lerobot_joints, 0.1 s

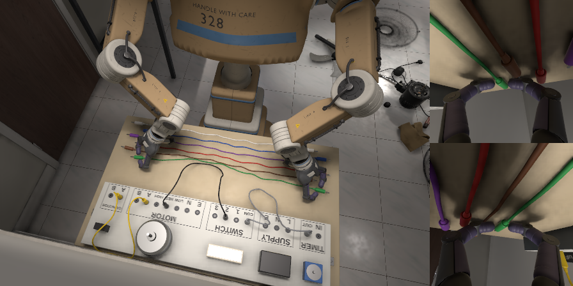R joints 81 0 -135 78 -77 -23 152, 415 -292 1, 29 -55 -79, 89 46 1, 21, tips 0 -19 130, 0 19 130. L joints 80 12 -129 81 -78 -29 145, 416 354 2, 26 56 -78, -91 42 0, 21, tips 0 19 130, 0 -18 130. Torso joints 582. Base. Camera 738 98 890, -44 -13 -89, -20 98 -4
{"right_j1.pos": 81.0, "right_j2.pos": 0.0, "right_j3.pos": -134.5, "right_j4.pos": 78.5, "right_j5.pos": -77.4, "right_j6.pos": -22.6, "right_j7.pos": 151.5, "right_grip.pos": 17, "right_thumb_x.pos": 0.0, "right_thumb_y.pos": -19.1, "right_thumb_z.pos": 129.6, "right_index_x.pos": 0.0, "right_index_y.pos": 18.7, "right_index_z.pos": 130.3, "left_j1.pos": 79.7, "left_j2.pos": 12.1, "left_j3.pos": -129.5, "left_j4.pos": 80.7, "left_j5.pos": -78.1, "left_j6.pos": -29.2, "left_j7.pos": 145.3, "left_grip.pos": 16, "left_thumb_x.pos": 0.0, "left_thumb_y.pos": 19.0, "left_thumb_z.pos": 129.8, "left_index_x.pos": 0.0, "left_index_y.pos": -18.4, "left_index_z.pos": 130.3, "t1.pos": 582.1, "forward.pos": 0.0, "left.pos": 0.0, "turn_left.pos": 0.0}

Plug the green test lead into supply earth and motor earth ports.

{"right_j1.pos": 80.8, "right_j2.pos": -0.1, "right_j3.pos": -134.6, "right_j4.pos": 78.1, "right_j5.pos": -77.2, "right_j6.pos": -22.6, "right_j7.pos": 151.4, "right_grip.pos": 17, "right_thumb_x.pos": 0.0, "right_thumb_y.pos": -19.3, "right_thumb_z.pos": 130.5, "right_index_x.pos": 0.0, "right_index_y.pos": 19.7, "right_index_z.pos": 130.3, "left_j1.pos": 79.7, "left_j2.pos": 12.2, "left_j3.pos": -129.5, "left_j4.pos": 80.7, "left_j5.pos": -78.0, "left_j6.pos": -29.3, "left_j7.pos": 145.2, "left_grip.pos": 17, "left_thumb_x.pos": 0.0, "left_thumb_y.pos": 19.2, "left_thumb_z.pos": 130.1, "left_index_x.pos": 0.0, "left_index_y.pos": -18.9, "left_index_z.pos": 130.5, "t1.pos": 581.9, "forward.pos": 0.0, "left.pos": 0.2, "turn_left.pos": 0.0}
